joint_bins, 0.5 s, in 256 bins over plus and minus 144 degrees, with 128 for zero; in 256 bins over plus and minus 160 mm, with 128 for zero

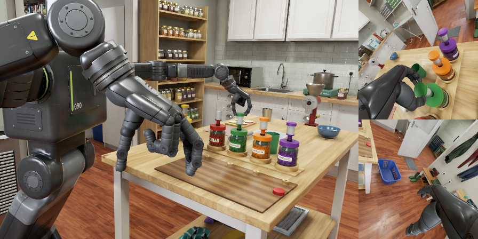R joints 68 81 -47 115 85 -76 18, 415 -363 316, 0 0 -100, 97 26 0, 91, tips 15 -6 124, 24 100 125, 6 100 125, -10 41 66, -21 39 60. L joints 87 77 -85 64 82 -54 11, 498 652 217, 0 1 -100, -93 -37 -1, 35, tips 15 -20 124, 23 -70 125, 5 -71 125, -10 -43 56, -22 -42 51. Torso joints 389. Base. Camera 551 -765 480, -24 95 -21, 97 25 3

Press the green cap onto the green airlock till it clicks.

128 128 128 128 128 128 128 242 128 128 128 128 128 128 128 128 128 128 128 128 128 128 128 128 128 128 128 128 128 128 47 131 107 118 127 139 124 128 139 123 128 128 128 128 128 128 128 128 128 128
